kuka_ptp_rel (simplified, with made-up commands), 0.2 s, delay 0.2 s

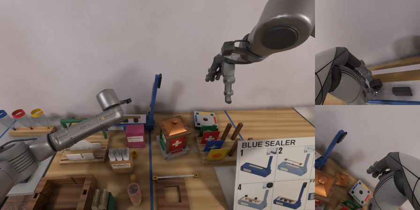R joints 68 75 -31 123 -103 97 -121, 509 -238 410, 0 0 -100, 100 0 0, 104, tips 9 -10 133, 25 112 135, 7 113 135, -11 113 131. L joints 50 35 -57 94 24 -88 84, 727 174 98, 0 0 -100, -91 -41 0, 5, tips 17 -42 133, 26 -67 136, 7 -59 134, -11 -46 61. Torso joints 761. Base. Head -6 40. Camera 141 -9 669, 76 -7 -65, -10 -100 0

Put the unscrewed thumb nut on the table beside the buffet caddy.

L: PTP_REL {A1 0.23, A2 3.08, A3 -0.02, A4 3.92, A5 2.61, A6 3.34, A7 -5.34}
L: GRIP(0.0)
L: SET_thumb({thumb_x 0.0, thumb_y -1.9, thumb_z -1.0})
L: SET_index({index_x -0.2, index_y 1.6, index_z -0.6})
L: SET_middle({middle_x 0.0, middle_y 0.8, middle_z -0.9})
L: SET_ring({ring_x 0.0, ring_y -0.2, ring_z -2.2})
